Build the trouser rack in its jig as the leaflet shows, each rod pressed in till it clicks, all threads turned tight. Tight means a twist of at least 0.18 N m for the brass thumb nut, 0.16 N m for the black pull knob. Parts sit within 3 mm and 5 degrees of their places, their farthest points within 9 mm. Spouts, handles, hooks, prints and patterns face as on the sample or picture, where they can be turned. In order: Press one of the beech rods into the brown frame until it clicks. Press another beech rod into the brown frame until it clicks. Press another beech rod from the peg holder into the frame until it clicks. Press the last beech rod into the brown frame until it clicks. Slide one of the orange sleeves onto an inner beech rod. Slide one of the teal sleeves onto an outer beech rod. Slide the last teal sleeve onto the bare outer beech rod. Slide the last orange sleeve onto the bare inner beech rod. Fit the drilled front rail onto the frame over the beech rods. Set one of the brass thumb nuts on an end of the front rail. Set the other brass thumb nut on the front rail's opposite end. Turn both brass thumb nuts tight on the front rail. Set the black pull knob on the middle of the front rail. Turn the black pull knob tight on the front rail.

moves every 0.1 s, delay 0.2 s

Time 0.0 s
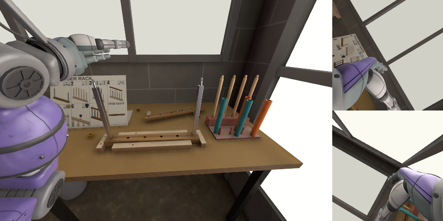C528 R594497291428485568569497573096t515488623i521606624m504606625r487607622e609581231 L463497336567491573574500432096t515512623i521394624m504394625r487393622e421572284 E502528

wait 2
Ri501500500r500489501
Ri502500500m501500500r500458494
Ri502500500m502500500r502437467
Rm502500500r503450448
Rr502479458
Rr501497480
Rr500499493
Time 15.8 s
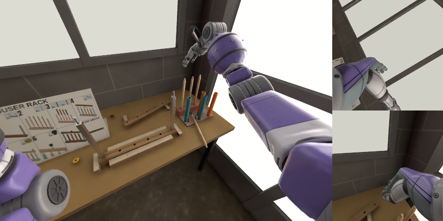C540 R524553416453588511521498598000t514540625i523548625m506550625r490541561e560546322 L410493318524491597597500476096t515512623i521394624m504394625r487393622e430573264 E473540

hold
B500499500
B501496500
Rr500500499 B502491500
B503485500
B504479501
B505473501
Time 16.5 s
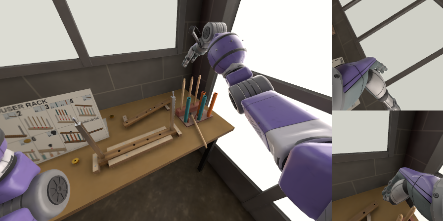C540 R525553416453588511521498598000t514540624i523547625m506550625r490541561e561546322 L410493318524491597597500476096t515512623i521394624m504394625r487393622e430573264 E473540

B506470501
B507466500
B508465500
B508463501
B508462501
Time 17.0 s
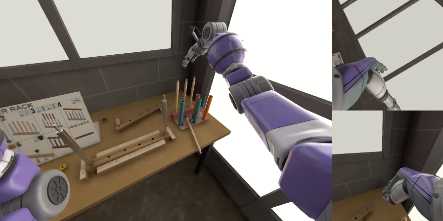C540 R524553416453588511521498598000t514540624i523547625m506550625r490541560e560546322 L410493318524491597597500476096t515512623i521394624m504394625r487393622e430573264 E473540

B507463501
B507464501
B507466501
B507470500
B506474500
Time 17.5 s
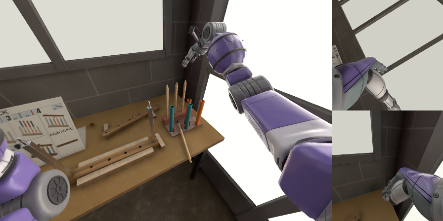C540 R524553416453588511521498598000t514540624i523548625m506550625r490541560e562546323 L410493318524491597597500476096t515512623i521394624m504394625r487393622e431573265 E473540

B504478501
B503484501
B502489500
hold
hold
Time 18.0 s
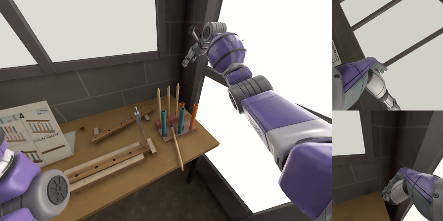C540 R524553416453588511521499598000t514540624i523548625m506550625r490541560e560546322 L410493318524491597597500476096t515512623i521394624m504394625r487393622e429573264 E473540

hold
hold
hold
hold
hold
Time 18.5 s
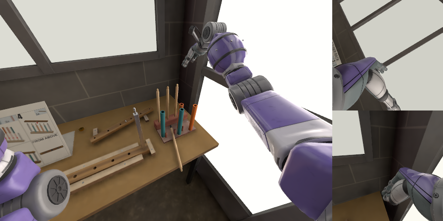C540 R524553416453588511521498598000t514540624i523548625m506550625r490541560e560546322 L410493318524491597597500476096t515512623i521394624m504394625r487393622e430573264 E473540

hold
R498499495501497499500t500503499i500503500m500500499r500500501
R496498489501494498500t500496500i502510502m500507500r500499502
R495498481502490498500t500487501i502517502m500517501r500499504
R493497475503487497500t500483500i502521501m500519501r500499505
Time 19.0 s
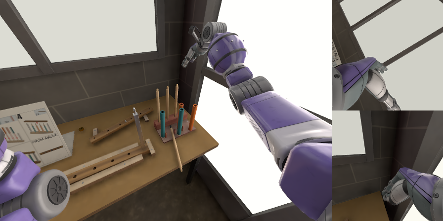C540 R524553414454588510517497599000t514539624i523549625m506552624r490541561e562547321 L410493318524491597597500476096t515512623i521394624m504394625r487393622e430573264 E473540

R493499470504485496500i500517499
R492501467504483496500t501493500i499510499m500506500
R494504465504481495500
R495506464504481495500m500501500
R496509465504481495500
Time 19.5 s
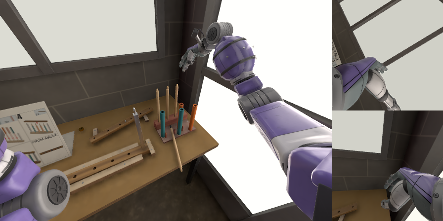C540 R520553398459591505489490599034t515522624i524571626m506571625r490540566e571554317 L410493318524491597597500476096t515512623i521394624m504394625r487393622e430573264 E473540

R496511464504480495500
R497512465503481496500
R498514465503481496500
R499516466504481495500
R498518467504481495500
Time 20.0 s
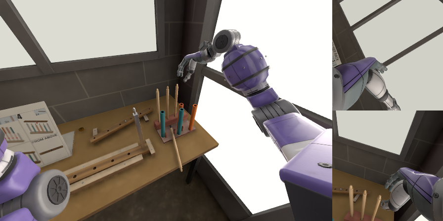C540 R519559379466594499456485588035t515522624i524572626m506571625r490540566e582560309 L410493318524491597597500476096t515512623i521394624m504394625r487393622e430573264 E473540

R498520467504481495500
R497521468504481495500
R497521470504481496500
R496524470504481495500
R496525472503482495500
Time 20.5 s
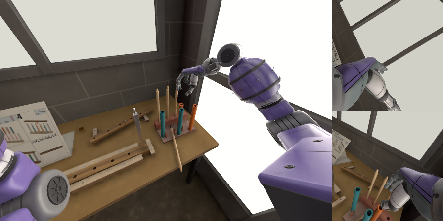C540 R518569362475597498427483567035t515522624i524572626m506571625r490540566e590564301 L410493318524491597597500476096t515512623i521394624m504394625r487393622e430573264 E473540

R496526472504481495500
R496527473504481495500
R496527474504482495500
R495528475504481495500
R495529475504481495500
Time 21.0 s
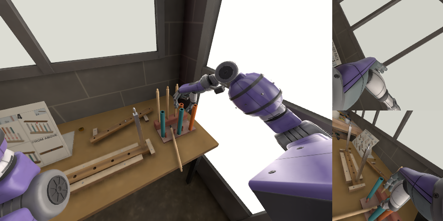C540 R516583348485599499408487538035t515522624i524572626m506571625r490540566e594568295 L410493318524491597597500476096t515512623i521394624m504394625r487393622e430573264 E473540

R495529476504482495500
R495530475504481495500
R496529476504482495500
R495532475504481495500
R496538476504483496500
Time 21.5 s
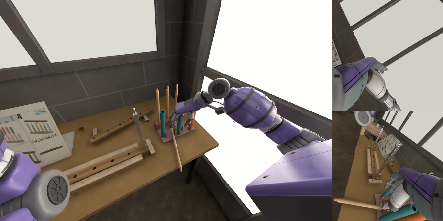C540 R514598335494600503400494504035t515522624i524572626m506571625r490540566e595572291 L410493318524491597597500476096t515512623i521394624m504394625r487393622e430573264 E473540

R496545478503485496500
R497544486502490497500
R498541493501495499500
R500530498
R501521500
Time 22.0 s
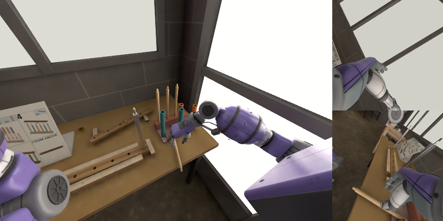C540 R512617327498600507402500482035t515522624i524572626m506571625r490540566e594577287 L410493318524491597597500476096t515512623i521394624m504394625r487393622e430573264 E473540

R500511500
hold
hold
hold
hold
